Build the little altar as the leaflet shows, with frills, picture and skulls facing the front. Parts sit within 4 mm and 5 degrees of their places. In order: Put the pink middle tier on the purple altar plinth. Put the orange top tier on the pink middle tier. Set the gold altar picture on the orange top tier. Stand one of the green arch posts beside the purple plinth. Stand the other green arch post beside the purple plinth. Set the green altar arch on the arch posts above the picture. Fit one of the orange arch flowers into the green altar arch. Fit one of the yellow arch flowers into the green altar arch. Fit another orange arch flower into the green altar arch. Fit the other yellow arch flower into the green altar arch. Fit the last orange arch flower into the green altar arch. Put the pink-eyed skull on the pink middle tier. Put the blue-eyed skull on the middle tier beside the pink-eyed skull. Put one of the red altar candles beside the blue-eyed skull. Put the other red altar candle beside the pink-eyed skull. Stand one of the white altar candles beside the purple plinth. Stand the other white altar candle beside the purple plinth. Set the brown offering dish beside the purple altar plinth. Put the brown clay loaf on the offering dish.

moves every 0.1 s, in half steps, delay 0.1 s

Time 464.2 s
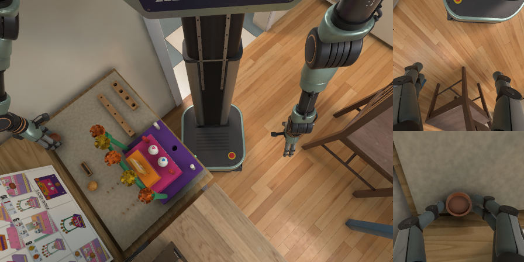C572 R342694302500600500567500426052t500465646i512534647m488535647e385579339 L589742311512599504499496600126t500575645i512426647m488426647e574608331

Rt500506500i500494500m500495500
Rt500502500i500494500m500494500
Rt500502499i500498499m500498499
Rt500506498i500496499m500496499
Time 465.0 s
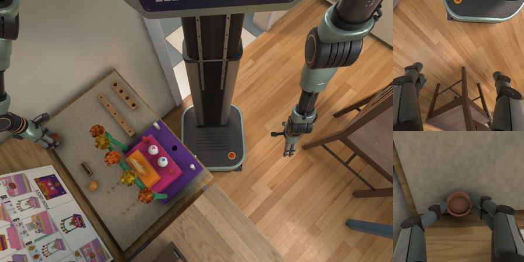C572 R342694302500600500567500426043t500469645i512529647m488530647e385579339 L589742311512599504499496600126t500575645i512426647m488426647e574608331

R504472496m500494499
R509460485498502498500
R520458465496504494500
R537464436491502488500
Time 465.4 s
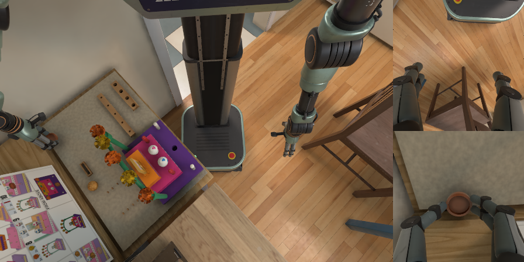C572 R343688300501600499567499425043t500469645i512529647m488530647e382575342 L589742311512599504499496600126t500575645i512426647m488426647e574608331

R549474413489498483500
R553480403487496481500
R549482409487494483500
R544484422489496485500
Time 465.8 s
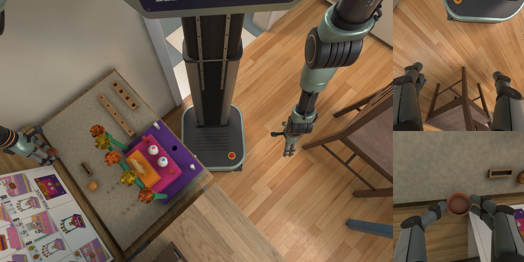C572 R352683282512599492567485427043t500469645i512529647m488530647e381574338 L589742311512599504499496600126t500575645i512426647m488426647e574608331

R531486446491496488500
R517492475
hold
hold
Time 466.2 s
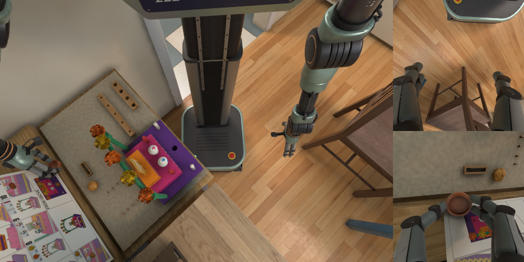C572 R358681272519597487567478429043t500469645i512529647m488530647e383578333 L589742311512599504499496600126t500575645i512426647m488426647e573608331

hold
B498503508
B494510524
B490517542
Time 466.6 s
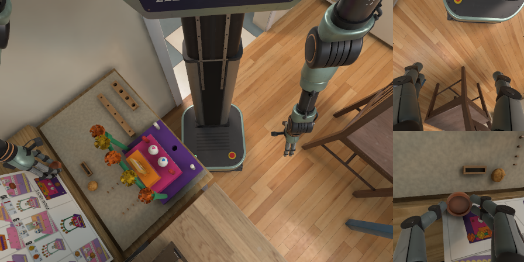C572 R359682271519597487568477430043t500469645i512529647m488530647e383578333 L590741312513599504498496600126t500575645i512426647m488426647e574608331

B487521555
B486521556
B488519548
B492513531
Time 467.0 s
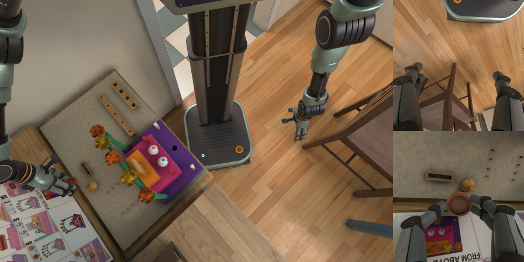C572 R380681256520597490578478441043t500469645i512529647m488530647e393577321 L603742331511599506483496599126t500575645i512426647m488426647e583608346

hold
hold
hold
hold
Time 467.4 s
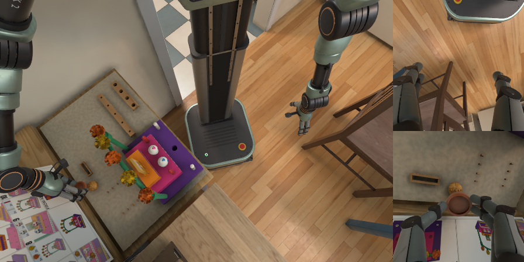C572 R385681253521597491580478444043t500469645i512529647m488530647e398578317 L605742336511599506480497598126t500575645i512426647m488426647e586608352

hold
hold
hold
hold
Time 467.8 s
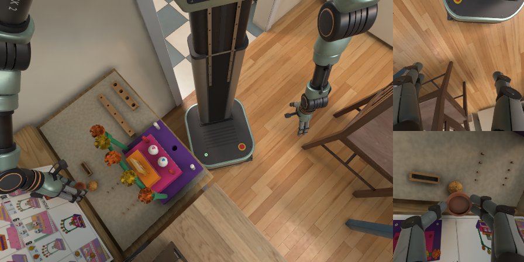C572 R385681253521597491580478444043t500469645i512529647m488530647e398578317 L605742336511599506480496598126t500575645i512426647m488426647e586608352

hold
hold
R521478487494492504500
R547456475486482507500
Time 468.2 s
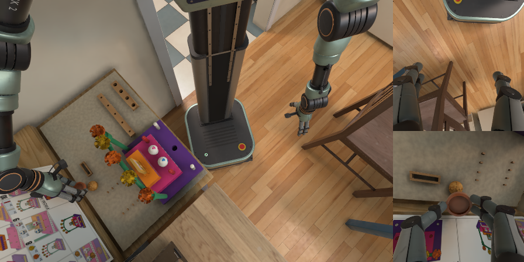C572 R385681253521597491580478444043t500469645i512529647m488530647e398578317 L604742336511599506480496598126t500575645i512426647m488426647e586608352

R568438464483472511500
R578432460481468511500
R580430456479468511500
R582428456477466511500
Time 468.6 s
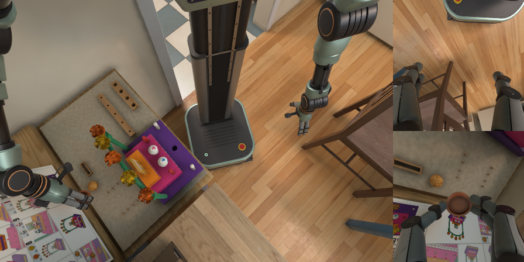C572 R398669244516597482591479464043t500469645i512529647m488530647e393570321 L605742336511599506480496598126t500575645i512426647m488426647e586608352

R582430456477466511500
R582428454477466511500
R580428456479468511500
R582428458479468511500
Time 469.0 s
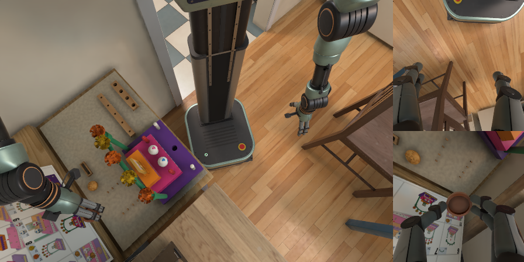C572 R414655234513595470598483489043t500469645i512529647m488530647e388562319 L604742336511599506480496598126t500575645i512426647m488426647e586608352

R584428466479470511500
R589430477478474509500
R592432493480480507500
R596436507482484505500
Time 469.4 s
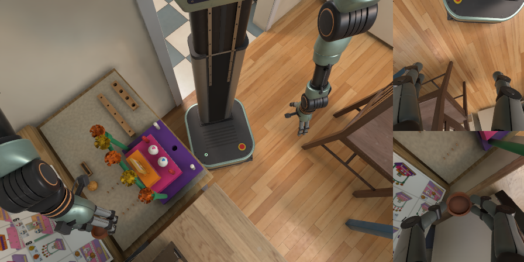C572 R432641227513590459599491511043t500469645i512529647m488530647e388562317 L605742336511599506480496598126t500575645i512426647m488426647e586608352

R597440523484488505500
R598446533486492501500
R600456539492496496500
R602468543496496492500
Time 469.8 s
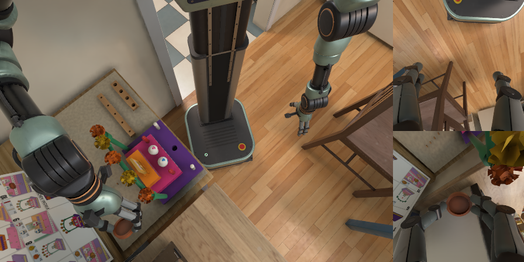C572 R451629231514586451598495519043t500469645i512529647m488530647e393570321 L605742336511599506480496598126t500575645i512426647m488426647e586608352

R604482545503496486500
R604496545509496481500
R603512549515498479500
R593526553519502479500
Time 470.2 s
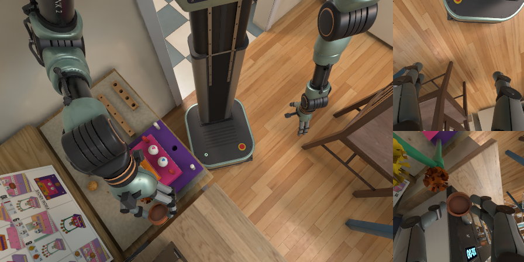C572 R473627239524585454597484521043t500469645i512529647m488530647e416594331 L605742336511599506480496598126t500575645i512426647m488426647e586608352

R571544564523510481500
R546562574527518487500
R512574577528526497500
R484576575526530505500
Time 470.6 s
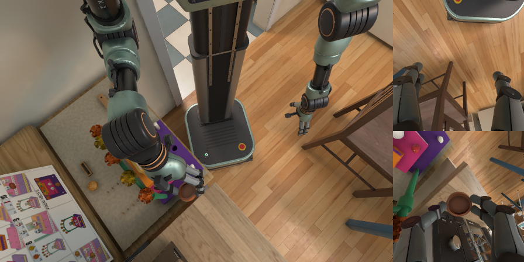C572 R486637253530589466595471509043t500469645i512529647m488530647e444604345 L605742336511599506480496598126t500575645i512426647m488426647e586608352

R466580574525532511500
R460582572525534513500
R460580570525534513500
R464578568525534513500
